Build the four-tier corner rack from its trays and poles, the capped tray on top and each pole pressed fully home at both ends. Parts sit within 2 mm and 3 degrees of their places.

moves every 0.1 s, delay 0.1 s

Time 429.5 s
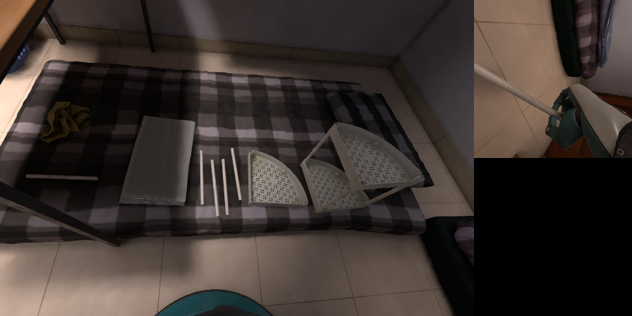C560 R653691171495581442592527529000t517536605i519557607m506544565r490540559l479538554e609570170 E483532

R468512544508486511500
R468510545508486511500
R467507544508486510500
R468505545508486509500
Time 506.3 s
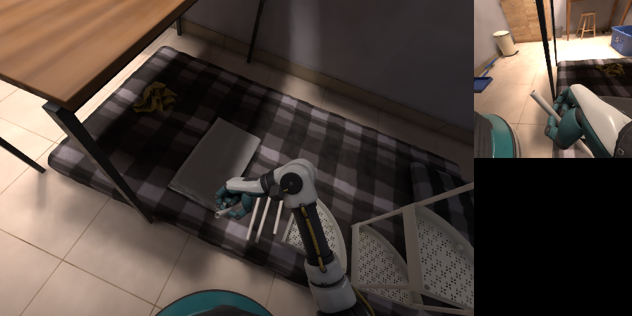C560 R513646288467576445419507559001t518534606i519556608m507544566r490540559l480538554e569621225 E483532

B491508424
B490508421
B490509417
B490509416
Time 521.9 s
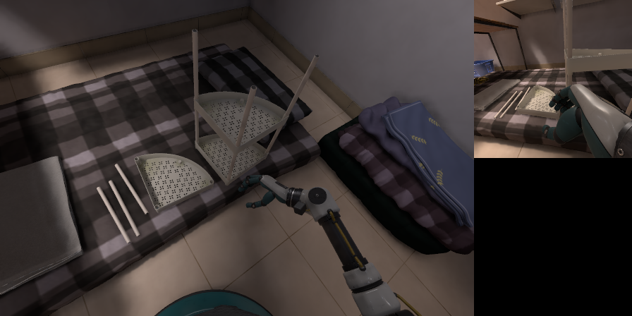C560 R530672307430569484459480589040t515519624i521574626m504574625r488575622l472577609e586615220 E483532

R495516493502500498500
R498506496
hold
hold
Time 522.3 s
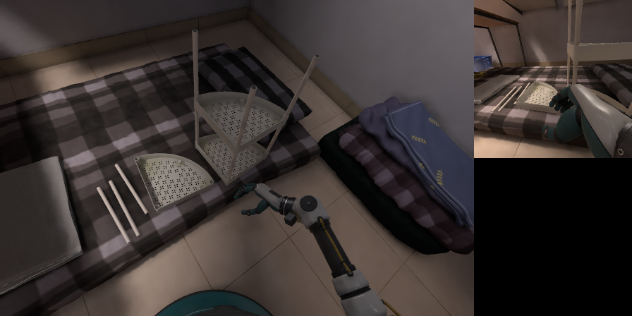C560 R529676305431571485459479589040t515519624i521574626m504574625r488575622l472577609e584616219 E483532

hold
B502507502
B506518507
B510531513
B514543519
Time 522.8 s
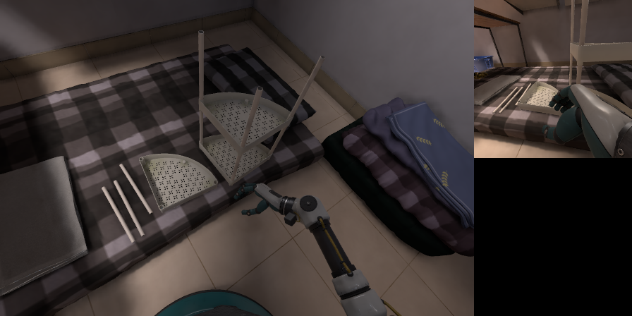C560 R528677305431571485459479589040t515519624i521574626m504574625r488575622l472577609e582616219 E483532

B517552523
B519558525
B519561527
B519561527
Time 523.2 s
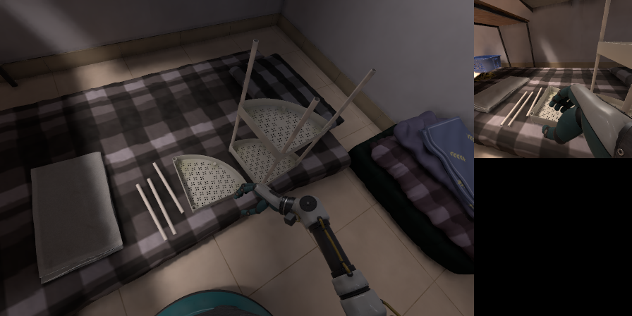C560 R529676305431571485459479589040t515519624i521574626m504574625r488575622l472577609e584616219 E483532

B518558526
B517552523
B514543519
B510532514
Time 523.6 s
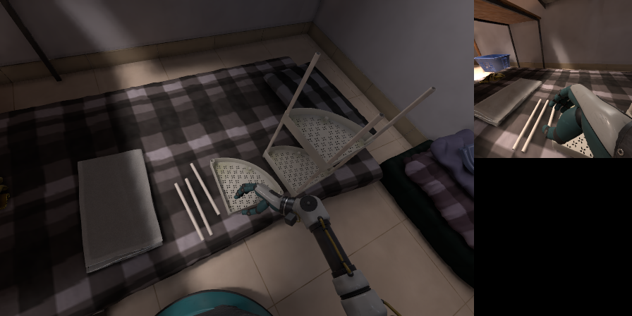C560 R530676305431571485459479589040t515519624i521574626m504574625r488575622l472577609e585616219 E483532

B506519508
hold
hold
hold
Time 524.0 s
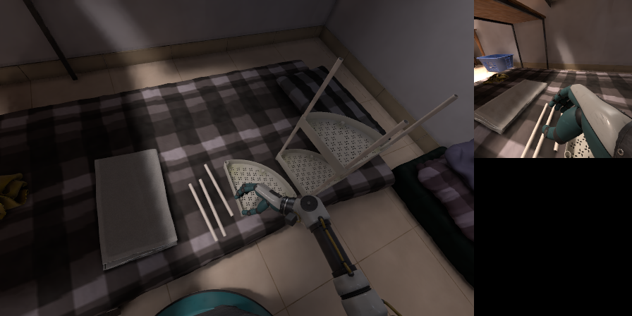C560 R530676305431571485459479589040t515519624i521574626m504574625r488575622l472577609e584616219 E483532

hold
hold
hold
hold
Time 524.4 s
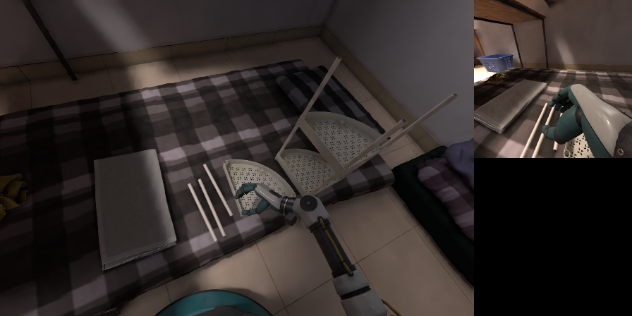C560 R529676305431571485459479589040t515519624i521574626m504574625r488575622l472577609e584616219 E483532

R499503500502501498500
R499508500505502495500
R500513499508503491500
R503514499510503489500
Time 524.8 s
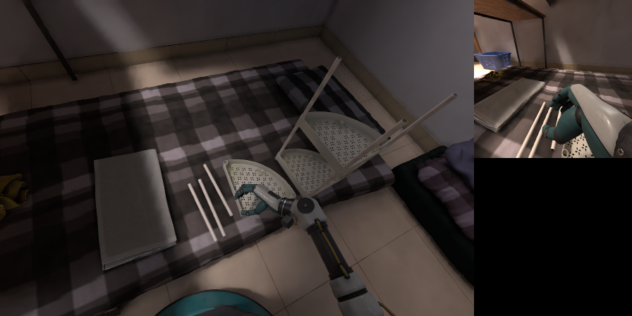C560 R529680305436576491460476588040t515519624i521574626m504574625r488575622l472577609e581617217 E483532

R511514499510504487500
R518511500511504486500
R522511501511504485500
R522514502511503485500
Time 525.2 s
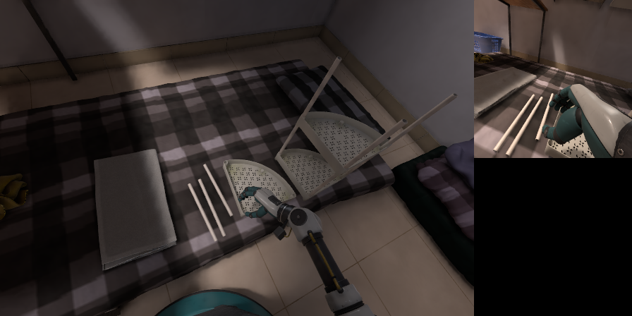C560 R536686306452587506459471587040t515519624i521574626m504574625r488575622l472577609e580618211 E483532

R520516502511502484500
R518518501510502484500
R514518500509501485500
R511517500509500486500
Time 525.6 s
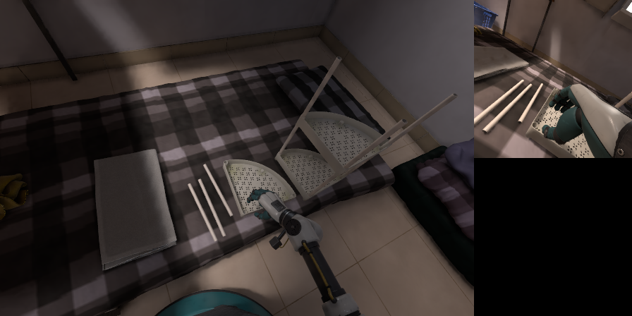C560 R545694307472594520455469584040t515519624i521574626m504574625r488575622l472577609e577619208 E483532

R508513500507500489500
R505508499505500492500
R502503499
hold
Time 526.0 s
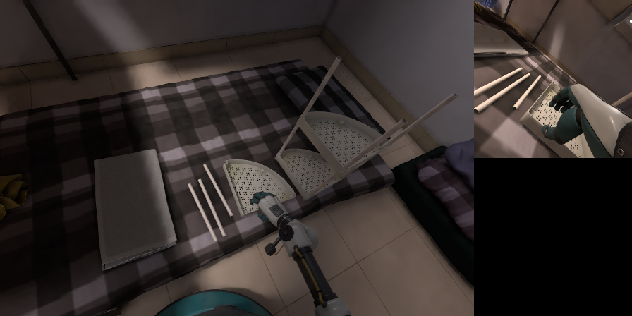C560 R548699307483595527451469581040t515519624i521574626m504574625r488575622l472577609e574620207 E483532

R500499500
hold
R500498500
hold
hold
hold
R500498500
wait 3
R499507501
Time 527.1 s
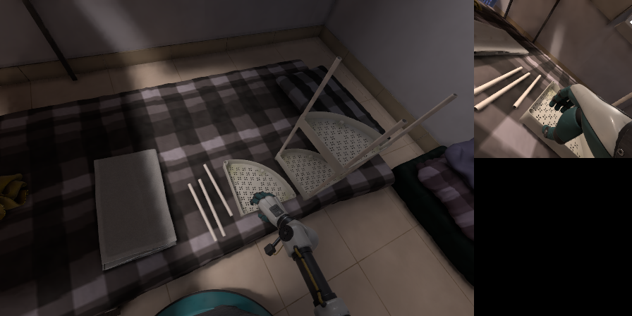C560 R548699308483595526451469581040t515519624i521574626m504574625r488575622l472577609e574620207 E483532

R498516502
R497523502
R498524502
R499523501500500499500
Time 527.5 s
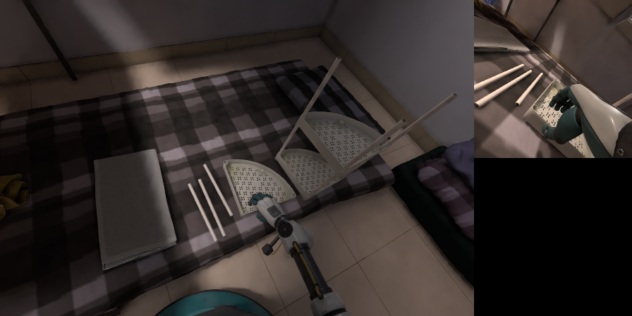C560 R547707308483595526451469581040t515519624i521574626m504574625r488575622l472577609e571621214 E483532

R499520500
R499517500
R500515500
R500509500
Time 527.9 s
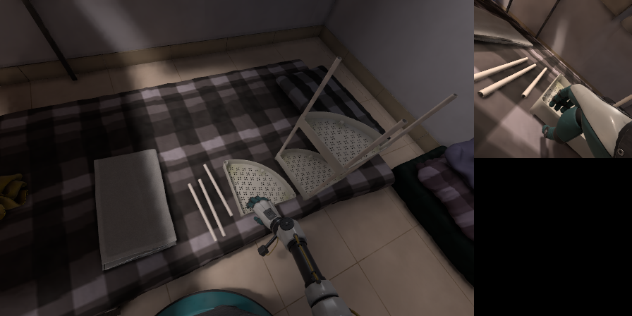C560 R547716309484595526451469581040t515519624i521574626m504574625r488575622l472577609e569622221 E483532

hold
hold
hold
Rt500505500i500494500m500495500r500495500l500496500
hold
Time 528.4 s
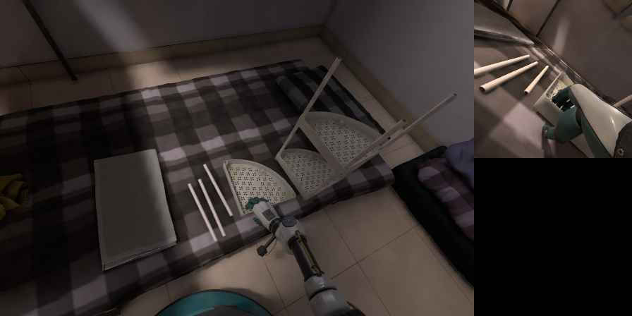C560 R547718309484595526450469581039t515519624i521574626m504574625r488575622l472577609e569622222 E483532

Ri500494500m500495500r500495500l500495500
Rt500504500i500494500m500495500r500495500l500495500
Rt500504500i500494500m500495500r500495500l500495500
Rt500504500i500494500m500495500r500494500l500495500
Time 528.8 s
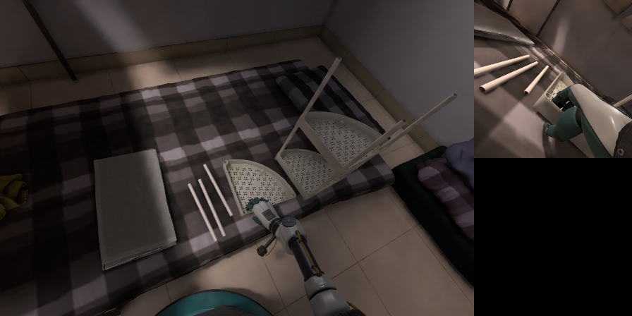C560 R547718309484595526450469581025t515525624i521565626m504566625r488568622l472570609e569622222 E483532

Rt500504500i500494500m500495500r500494500l500495500
Rt500504500i500494500m500495500r500494500l500495500
Rt500505500i500493500m500495500r500494500l500494500
Rt500505500i500493500m500495500r500494500l500494500
